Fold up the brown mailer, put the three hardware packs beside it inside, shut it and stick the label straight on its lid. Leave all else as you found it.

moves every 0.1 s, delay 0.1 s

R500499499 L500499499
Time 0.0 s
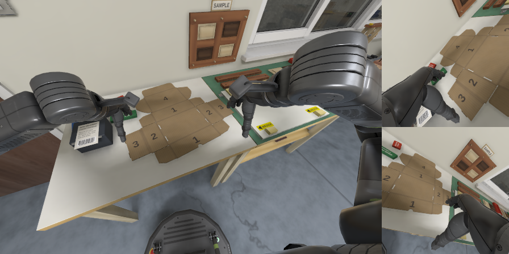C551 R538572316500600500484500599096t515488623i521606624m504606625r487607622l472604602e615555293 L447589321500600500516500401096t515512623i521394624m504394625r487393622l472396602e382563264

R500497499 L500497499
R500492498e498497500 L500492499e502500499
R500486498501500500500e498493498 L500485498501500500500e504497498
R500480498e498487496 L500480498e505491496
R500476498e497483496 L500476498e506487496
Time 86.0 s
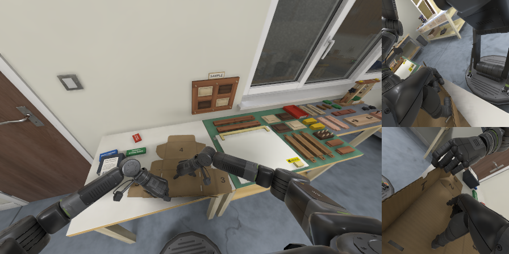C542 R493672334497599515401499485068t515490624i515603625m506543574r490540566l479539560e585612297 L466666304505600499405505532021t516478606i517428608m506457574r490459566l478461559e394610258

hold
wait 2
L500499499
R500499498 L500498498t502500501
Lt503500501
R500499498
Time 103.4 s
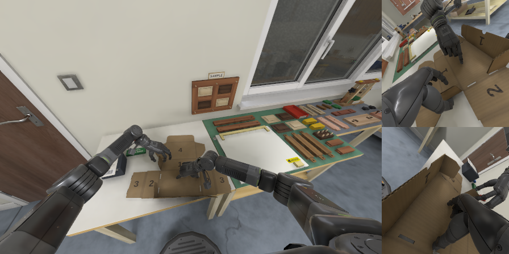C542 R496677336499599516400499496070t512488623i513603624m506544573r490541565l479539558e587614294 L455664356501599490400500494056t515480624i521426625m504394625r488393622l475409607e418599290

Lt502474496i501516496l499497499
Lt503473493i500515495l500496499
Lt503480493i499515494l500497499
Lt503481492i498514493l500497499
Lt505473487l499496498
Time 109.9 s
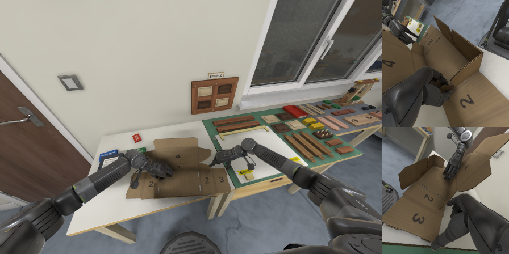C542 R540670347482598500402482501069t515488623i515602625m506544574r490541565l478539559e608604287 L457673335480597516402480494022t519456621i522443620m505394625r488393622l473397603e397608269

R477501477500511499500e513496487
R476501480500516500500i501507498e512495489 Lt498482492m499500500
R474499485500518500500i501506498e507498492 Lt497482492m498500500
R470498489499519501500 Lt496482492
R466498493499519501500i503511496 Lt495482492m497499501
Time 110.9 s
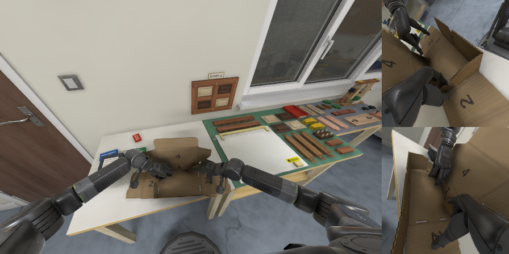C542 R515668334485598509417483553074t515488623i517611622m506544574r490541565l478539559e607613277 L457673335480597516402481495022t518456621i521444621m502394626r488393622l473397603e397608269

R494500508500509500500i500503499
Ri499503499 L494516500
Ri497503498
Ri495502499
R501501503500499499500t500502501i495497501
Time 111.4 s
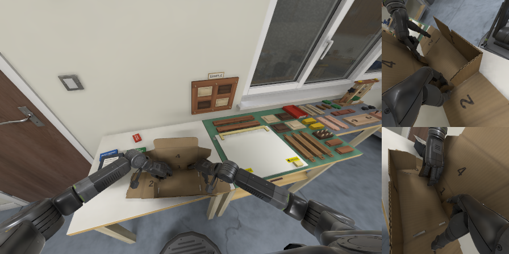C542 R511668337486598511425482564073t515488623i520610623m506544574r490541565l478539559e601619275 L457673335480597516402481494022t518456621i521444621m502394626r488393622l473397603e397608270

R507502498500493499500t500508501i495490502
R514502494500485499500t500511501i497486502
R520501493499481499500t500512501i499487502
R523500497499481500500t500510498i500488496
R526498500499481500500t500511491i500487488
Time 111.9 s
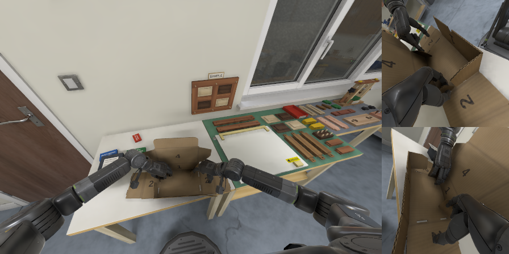C542 R517668334485599509414483547053t515500625i515594625m506544574r490541565l478539559e608611278 L457673335480597516402481494022t518456621i521444621m502394626r488393622l473397603e397608269

R528495503500481500500t500513483i500487483
R525489506500483500500t500510485i501490487
R520485507499486500500t500509490i501491494
R514479508499489500500t500504496i501497498
R510475507499491501500t501503498i501496499
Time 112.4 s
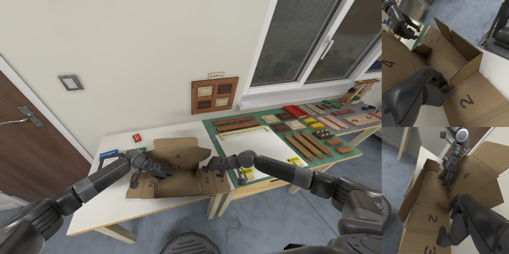C542 R530663335483599504404483521026t516517607i516574608m506544574r490541565l478539559e616597283 L457673335480597516402481494022t518456621i521444621m502394626r488393622l473397603e397608269

R506479503500496501500t500501499i500499499
R504489494500501502500t501505499i501494498m500500499r500500499
R503498480502507505500t500501500i500499500m500500501r500500501
R502503467503513508500t500502500i500497500m501500500
R502506459503516510500t500508498i501492498m500500498r500500498l501500498
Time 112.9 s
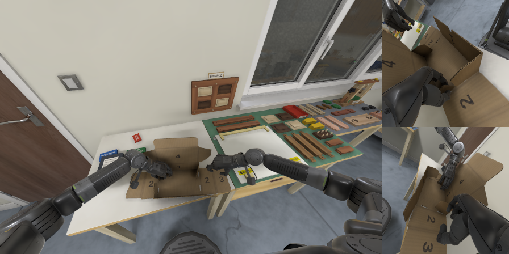C542 R533657330478597506405477521020t517521606i517570607m506543574r490541566l478539559e621592280 L457673335480597516402481494022t518456621i521444621m502394626r488393622l473397603e397608269

R502506458503516510500t500499500i500500501m499500500r500499500l500500501
R501505466503513509500t500499501i499504501m500500501
R498504475502509507500
R497504480502508506500r500500501
R498505481502508505500
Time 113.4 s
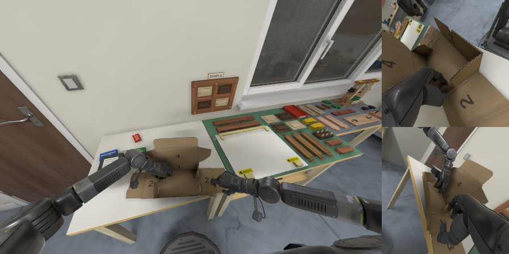C542 R533659313466592518417462540020t516522607i517572608m507543574r490540566l478539560e630587264 L457673335480597516402481494022t518456621i521444621m502394626r488393622l473397603e397608269

R499509483501507504500
R498515487501506503500
R488523496
R478527506
R476518517
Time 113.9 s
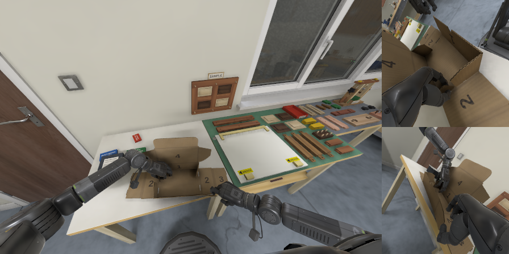C542 R530666307463590523424456547021t516522607i517572608m507544575r490540566l478539560e627598248 L456673335480597516402481494022t518456621i521444621m502394626r488393622l473397603e397608270

R481505524
R487496529
R488493531499498500500
R487492531500495500500
R484493528500492500500
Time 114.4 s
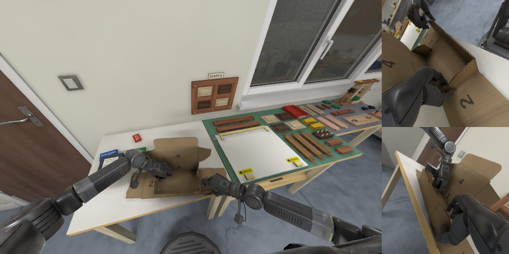C542 R522667319462590522423456546021t516521607i517572608m507544575r490540566l478539560e619608257 L457673335480597516402481494022t518456621i521444621m502394626r488393622l473397603e397608270

R483496521500491500500t500501499
R482497515500491500500e493478550
R483499512500491499500e490490532
R479499508499490499500e486507515
R471500502499488500500e481517510
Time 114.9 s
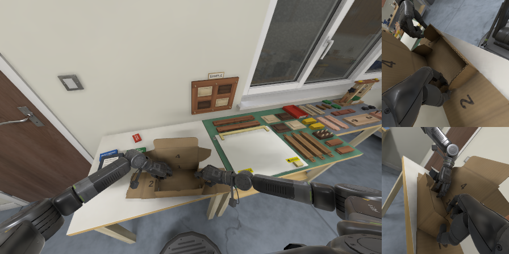C542 R514666327460590516416457533021t517522606i517572608m507544575r490540566l478539560e616600280 L457673335480597516402481494022t518456621i521444621m502394626r488393622l473397603e397608269

R468502498498486499500e479516513
R468505495496485498500e477512517
R472507490494485496500e477508519
R476510484492486493500
R481512479491486491500t501501500
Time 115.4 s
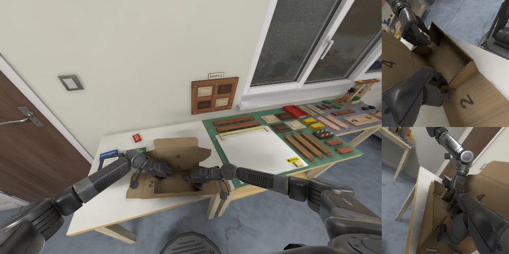C542 R500668323461592500409461514020t516522606i517572608m507544575r490540566l478539560e605607287 L457673335480597516402481494022t518456621i521444621m502394626r488393622l473397603e397608269

R485513477491487491500
R490511480493490493500
R495506490496495497500
Rt501500501
hold
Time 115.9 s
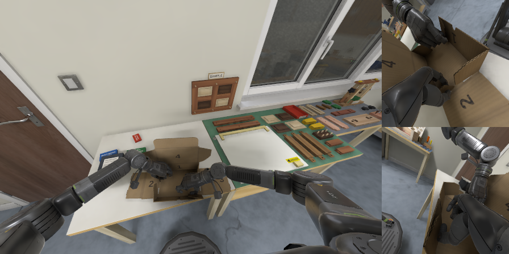C542 R495672313472595485404472501020t516523606i517572608m507544575r490540566l478539560e598608294 L457673335480597516402481494022t518456621i521444621m502394626r488393622l473397603e397608269

R501499506501502501500
R505496514504506503500
R510492521506510506500t501499501
R514490525508513508500
R519490525508515508500
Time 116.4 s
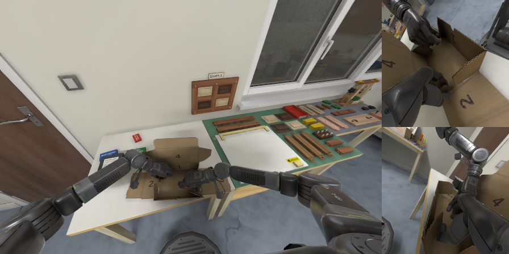C542 R498670319466594493406466509020t517522607i517572608m507544575r490540566l478539560e601607292 L457673335480597516402481494022t518456621i521444621m502394626r488393622l473397603e397608269

R524490522508517507500t500499500
R529491517507517505500
R533491511504516503500t499500499e527483483
R528490506501513501500e524475494
R517485500500508501500e518479496
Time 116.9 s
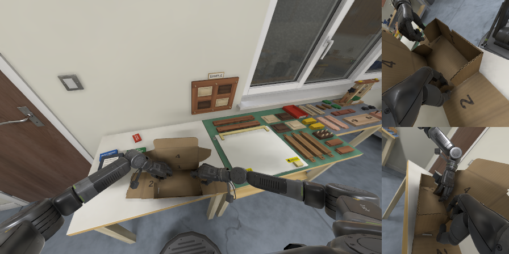C542 R512665328459590515415456530021t517522607i517572608m507544575r490540566l478539560e613603282 L457673335480597516402481494022t518456621i521444621m502394626r488393622l473397603e397607269

R509481497500504500500e513495483
R508484496499503499500e511500480
R515493498499501497500e511489492
R522503501498497494500e511479503
R530515504496492490500e508483504
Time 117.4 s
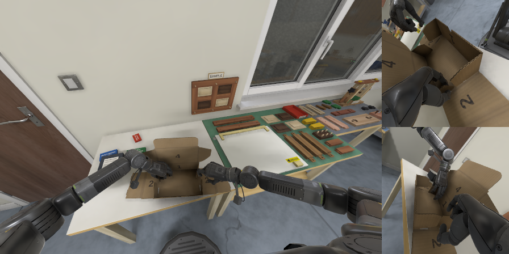C542 R519658326461591517416458535020t516522606i517572608m507544575r490540566l478539560e620597277 L457673335480597516402481494022t518456621i521444621m502394626r488393622l473397603e397608269

R533523505495489487500
R535526505495486487500
R534524506496485487500
R533521508497484489500
R531517510499483490500
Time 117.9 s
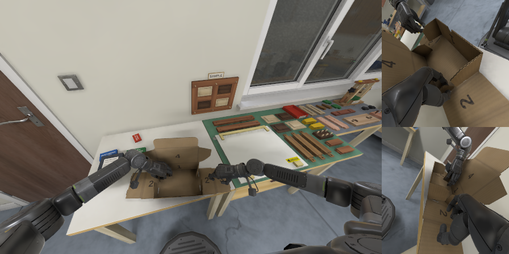C542 R537670327480598504404479517020t516522606i517572608m507544575r490540566l478539560e621593278 L457673335480597516402481494022t518456621i521444621m502394626r488393622l473397603e397608269

R529514513500482492500
R525511513500483494500
R514506509499490497500
R504502504499496498500
hold
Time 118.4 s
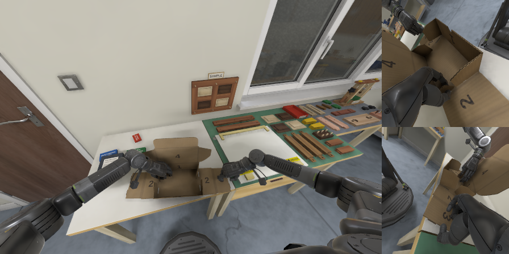C542 R550675332488599499401488493021t516522606i517572608m507544575r490540566l478539560e618595282 L457673335480597516402481494022t518456621i521444621m502394626r488393622l473397603e397607269

hold
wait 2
R499501503
R498502505
hold
hold
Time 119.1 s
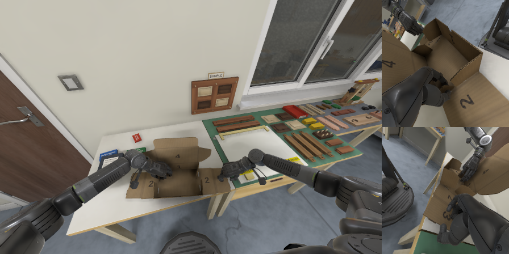C542 R550676332490599499401489493021t516522606i517572608m507544575r490540566l478539560e617596283 L457673335480597516402481494022t518456621i521444621m502394626r488393622l473397603e397607269

hold
L496514499498500506500
L497512498498500509500
L498511497498500511500t499482492m502500499
L498510497498500510500t498482492m505501499
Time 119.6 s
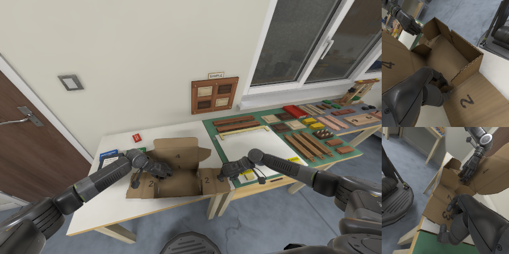C542 R550676333490599499401490493021t516522606i517572608m507544575r490540566l478539560e617596283 L457673334476596516403477494023t518456621i521444621m502393625r488393622l473397603e398607270

L497510497497500508500m507501500
L496510497497500506500t496481491m509502502
Lt495481491m509504504
Lt494481490m508507504
hold
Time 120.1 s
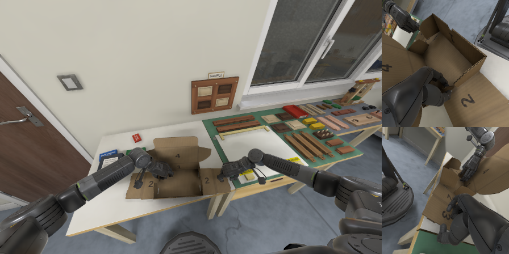C542 R550676332490599499401489493021t516522606i517572608m507544575r490540566l478539560e617596282 L457672334470594516405471493023t518457622i521444621m505393624r488393622l473397603e399607271

hold
hold
R497506501
R496511502
R497512501
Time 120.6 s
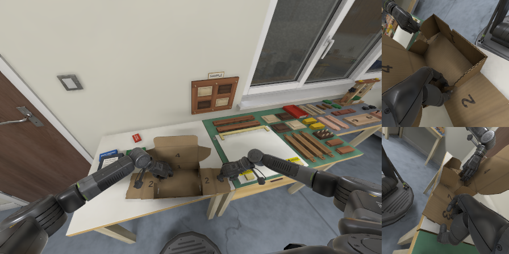C542 R549678332489599499401489493021t516522606i517572608m507544575r490540566l478539560e617596282 L457672334471594516404472493023t518457622i521444621m506394626r488393622l473397603e398607271

R498507501
R496503500
R494501500
R493500499
R492500499
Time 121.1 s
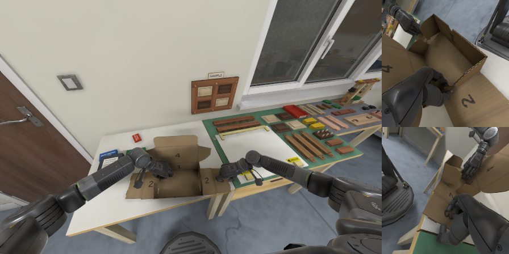C542 R548680333490599499401490493021t517521606i517572608m507544575r490540566l478539560e615599283 L457672334471594516404472493023t518457622i521444621m506394626r488393622l473397603e398607271

R492498499
R492495499500500501500t500502500e501497502
R493490500500500505500t500503499e502497500
R492484502499500508500t500504498
R490479502499500511500t499506497
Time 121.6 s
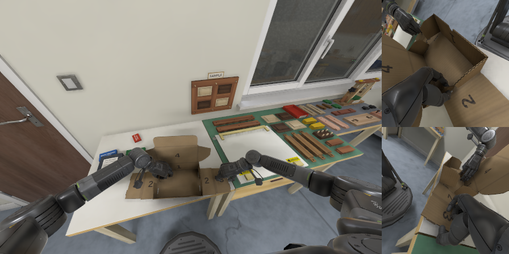C542 R547678332487599499401487493024t518518608i517572608m507544575r490540566l478539560e615598283 L457672334471594516404472493023t518457622i521444621m506395626r488393622l473397603e398607270

R486477501499499513500
R481478499499499513500t498508496
R477481499499500513500t497509497
R474486499499500510500t497509497
R473493498 Lt498481491m495492498
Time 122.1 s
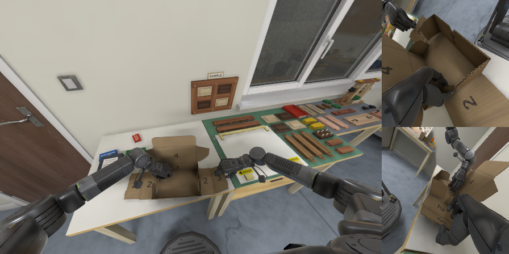C542 R541667333468595498406468494022t518520606i517572608m507544575r490540566l478539560e616598281 L456672334470594516405471493021t518458622i521444621m507400626r488393622l473397603e398607271

R474499498500499500500t498507499 Lm492485497
R476506499500499496500 Lt496481490m490484496
R482516500499499496500t498501502 Lm490484496
R487522500499500496500t498495504 Lt495480490m492486497
R485505500500500494500t499493504e495497511 Lm498491499
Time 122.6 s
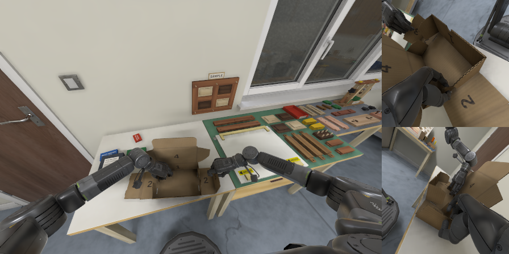C542 R533668332471596498405471493014t516529603i517572608m507544575r490540566l478539560e615599284 L456673334470594515405471494024t517458622i521444621m499393623r487393622l473397603e399607271

R479481499501500490500t500495503
R471470499500500489500t500496502
R466469499500500490500
R463473498500500492500t501499500
R467478498500501495500
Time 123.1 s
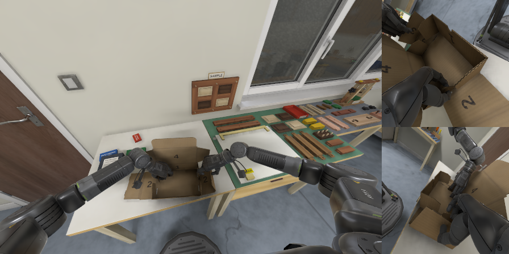C542 R521658331486599499401486492022t515521608i517572608m507544575r490540566l478539560e612594292 L456672334470594515405470494024t517458622i521444621m499393623r487394622l473397603e399607271

R494487501500506498500
R524494504500512501500
R545497504500517503500t501501499
R548494501500519504500
R545490499500520503500
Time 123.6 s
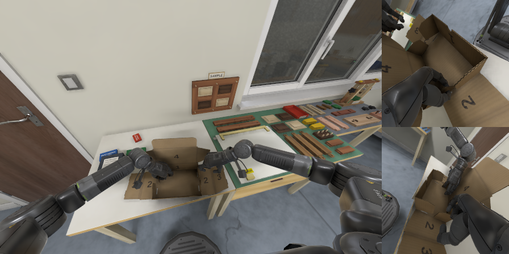C542 R527652332487599502401487510021t517521607i517572608m507544575r490540566l478539560e616590290 L457672334470594515405471494024t517458622i521444621m499393623r487394622l473397603e399607271

R541488497501520503500
R535490494501520504500
R530493492501519504500
R523496492502519504500
R516499492502518503500
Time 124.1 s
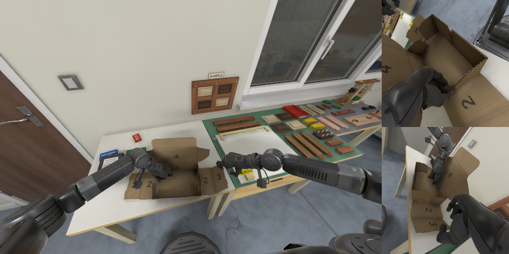C542 R545647329482598509412480543021t517522606i517572608m507544575r490540566l478539560e630577273 L456672334470594515405470494024t517458622i521444621m499393623r487394622l473397603e399607271

R511501492502516503500
R508501494502514503500
R506502496502513503500e504504483
R505503496502513503500e503509481 Le504499505
R506505495502514502500
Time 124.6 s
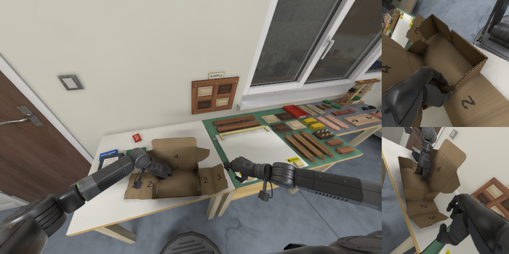C542 R550647326480597517426474562021t517522606i517572608m507544575r490540566l478539560e634572264 L456672334470594515405470494024t517458622i521444621m499393623r487394622l473397603e399607271

R506505495503515502500
R505508495504517503500
R505510494504519503500
R504513494504520503500
R502513495504518502500
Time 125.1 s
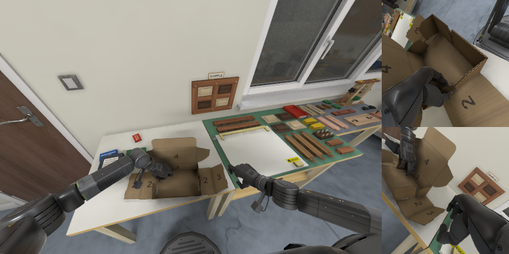C542 R553651323482594529450466580021t517522606i517572608m507544575r490540566l478539560e634582251 L456672334470594515405470494024t517458622i521444621m499393623r487394622l473397603e398606271

R500508498503511501500
R500503500
hold
hold
hold
Rt500499502i500502503m499500501
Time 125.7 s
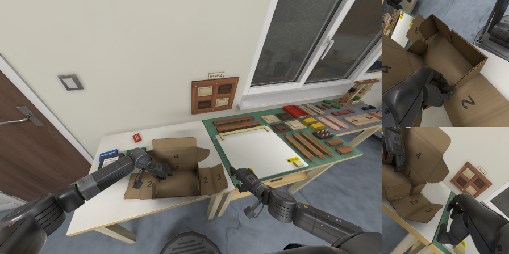C542 R554654322485593534462462584021t517522606i517572608m507544575r490540566l478539560e630594240 L456672334470594515405470494024t517458622i521444621m499393623r487394622l473397603e398606272

Rt501493510i500510512m499502515
Rt502481517i501523517m498515536
Rt499471515i506526513m499547547
Rt500473507i505521504m501559534
Rt497484500i506510500m502543514
Ri503505499m502524501
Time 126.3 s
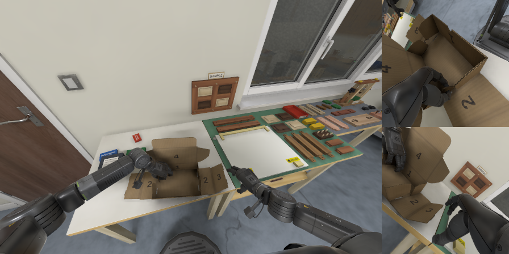C542 R554654322485593534462463584083t517494625i521601625m505583624r490540566l478539560e630594240 L456672334470594515405470494025t517458622i521444621m499393623r487394622l473397603e398606272

hold
Rm500505500
Re502497504
Re504493508
Re504492511
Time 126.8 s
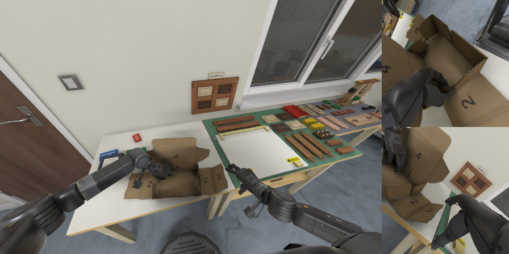C542 R554654322485593534462463584096t515488623i524606624m506606625r490540566l478539560e630593240 L456672334470594515405470494024t517458622i521444621m499393623r487394622l473397603e398606272

R500501501498505501500
R502505498496512501500
R502509497494517501500
R502513497492517501500
R501516498490515500500
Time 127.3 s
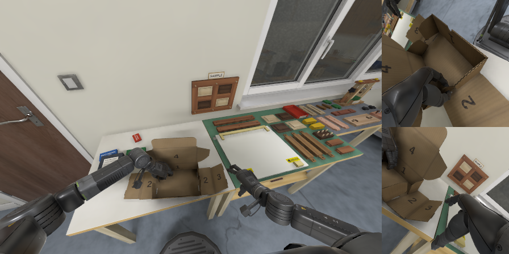C542 R555656321488594532474466591096t515488623i524606624m506607625r490540566l478539560e629596240 L456672334470594515405470494025t517458622i521444621m499393623r487394622l473397603e398606271

R501519499489512499500
R500523501488507499500
R499527502487502499500
R496526503488498498500
R492521503490496499500
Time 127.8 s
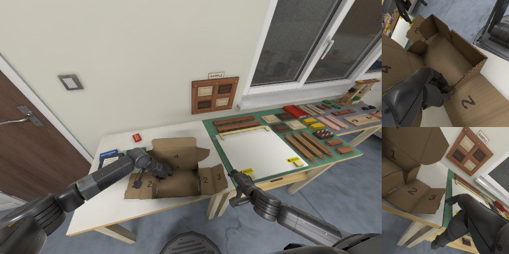C542 R556667319493599514491485598096t515488623i524606624m506607625r490540566l478539560e623605243 L456672334470594515405470494025t517458622i521444621m499393623r487394622l473397603e398606272

R484510501496498500500
R475497499504502501500
R469489497509505500500
R467487496510507500500i501499500e469530483
R467487496510508500500e467529484
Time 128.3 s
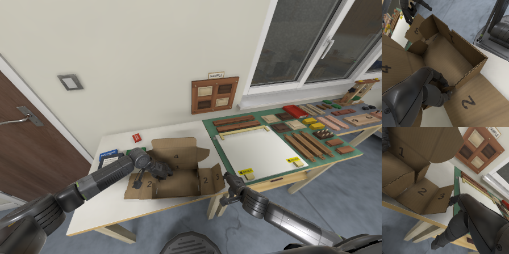C542 R546670319494599512491487599096t515488623i523607624m506607625r490540566l478539560e615614243 L456672334470594515405470494024t517458622i521444621m499393623r487394622l473397603e398606271

R467486496511507501500i501498501
R467487496511507500500
R467488496512508499500i501498501
R467491495513510499500i501497501
R466494493513512499500e450519480
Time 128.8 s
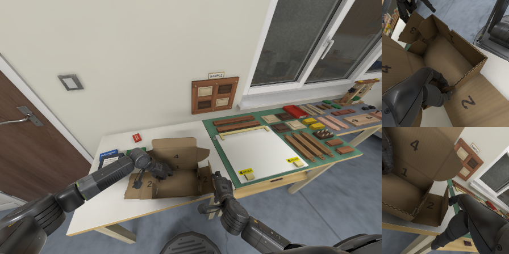C542 R530664317497595532505468595096t515488623i523607624m506607625r490540566l478539560e597628234 L456672334470594515405470494025t517458622i521444621m499393623r487394622l473397603e398606271

R467495493510511499500i502496501
R468495496507509499500i502495502
R472496500505506499500i502494502e466510503
R476496503503504499500i501494502e477508514
R485497504501502500500e488505515
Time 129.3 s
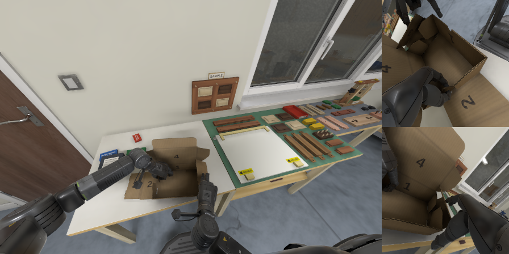C542 R515661315505588546520454586096t515488623i524608624m506607625r490540566l478539560e575636229 L457673334470594515405470494025t517458622i521444621m499392622r487394622l473397603e399606272

R493499503e495502508
hold
Ri500498501
hold
Rt500509501i500493502
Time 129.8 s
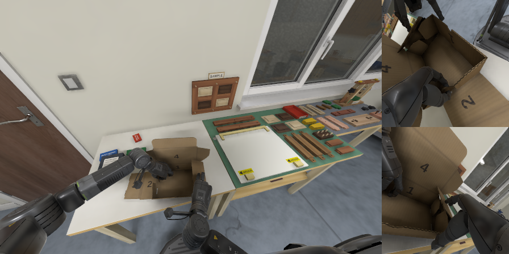C542 R511660316506588547522452585096t515488623i524605625m506607625r490540566l478539560e571637233 L457672334470594515405470494025t517458622i521444621m499392622r487394622l473397603e399606272

Rt498516502
Rt498526502i500493502
Rt500527500
Rt501533497
Rt502535492
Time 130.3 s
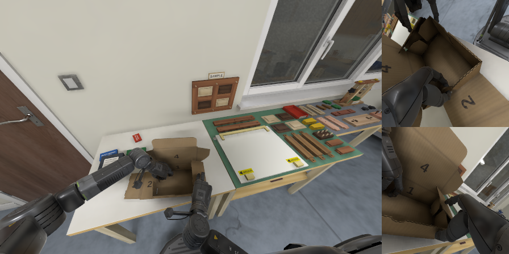C542 R511660316506588547522452585078t514511626i524602625m506607625r490540566l478539560e571637233 L457672334470594515405470494025t517458622i521444621m499392622r487394622l473397603e399606272

R501500501t503534488
Rt503524489
Rt503513494
Rt504498500
Rt504484504
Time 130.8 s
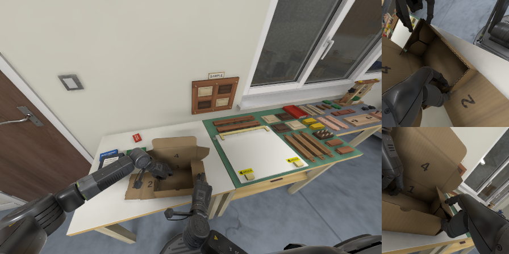C542 R511660315506588547521453585051t515539620i524604625m506607625r490540566l478539560e572637232 L457672334470594515405470493025t517458622i521444621m498392622r487393622l473397603e399606272

hold
Rt499485504
Rt497495502
Rt497500500
hold
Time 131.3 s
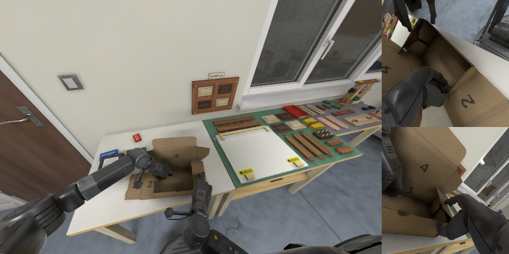C542 R511660316506588548522452585069t516520625i524602626m506607625r490540566l478539560e572637232 L457672334470594515405470493025t517458622i521444621m498392622r487393622l473397603e399606271

hold
R501501502500495500500t500501500
R502501504501488500500
R503501505501484500500
R503501505501482500500t500502500
